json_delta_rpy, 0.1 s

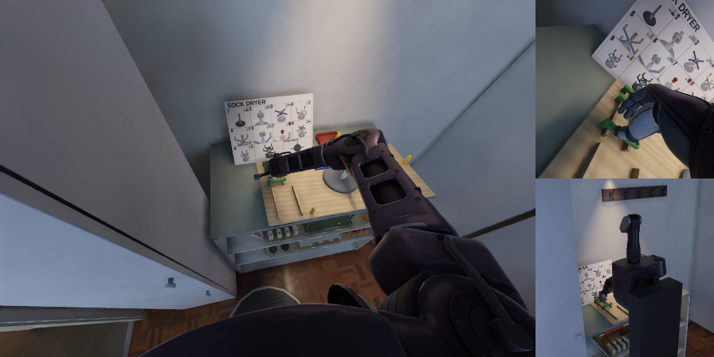R 588 -118 82, 0 0 -100, 100 -1 0, 21, tips 13 23 105, 20 56 105, 5 56 105, -8 34 56, -18 33 50. Base. Camera 124 -17 705, 59 -12 -80, -20 -98 0

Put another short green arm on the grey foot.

{"arm": {"position": {"x": 0.4, "y": -0.4, "z": -2.9}}}
